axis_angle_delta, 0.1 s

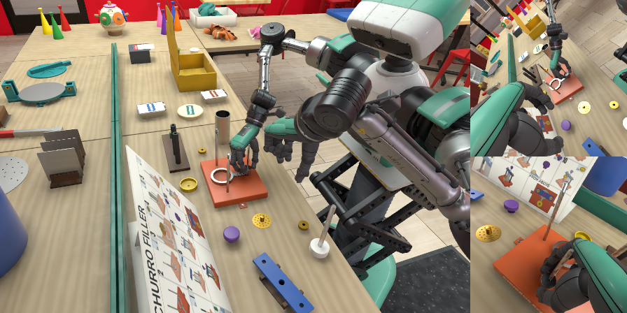R 445 -89 52, -10 31 -94, 96 29 -1, 23, tips 15 27 124, 23 62 126, 6 68 125, -10 40 66, -22 39 60. L 483 217 317, 0 0 -100, -3 100 0, 45, tips 15 -17 124, 23 -77 125, 6 -77 125, -10 -40 66, -21 -39 59. Base. Camera 736 607 690, -26 -74 -62, -95 30 4

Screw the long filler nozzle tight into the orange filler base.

right position: 0.2 0.1 0.0; rotation: 0.00 0.00 -1.00 22.0; gripper: 2.2; thumb: 0.0 0.1 0.0; index: 0.0 -0.2 -0.1; middle: 0.0 -0.1 0.0; ring: 0.0 0.0 0.0; little: 0.0 0.0 0.0
left position: 0.0 0.0 0.0; gripper: 4.5; thumb: 0.0 0.1 0.0; index: 0.0 0.0 0.0; middle: 0.0 -0.1 0.0; ring: 0.0 0.0 0.0; little: 0.0 0.0 0.0
base: 0.0 0.0 0.0
